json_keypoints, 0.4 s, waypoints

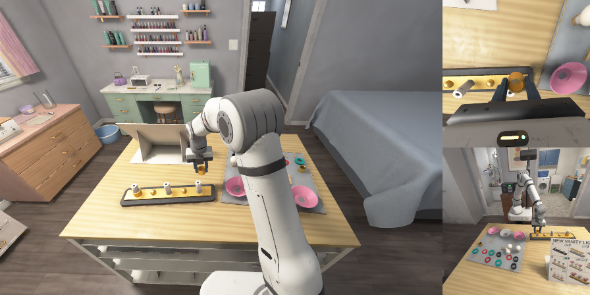R 540 263 945, 0 -1 -100, 15 -99 1, 35. Base. Camera 9 153 1514, 78 2 -63, 3 -100 0
{"arm": {"points": [540.6, 264.0, 1065.2, 536.1, 290.1, 944.9, 544.7, 235.3, 945.5]}, "base": [0.0, 0.0, 0.000]}

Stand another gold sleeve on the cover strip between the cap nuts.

{"arm": {"points": [489.9, 421.5, 1076.8, 487.2, 446.2, 956.7, 492.2, 395.6, 956.9]}}
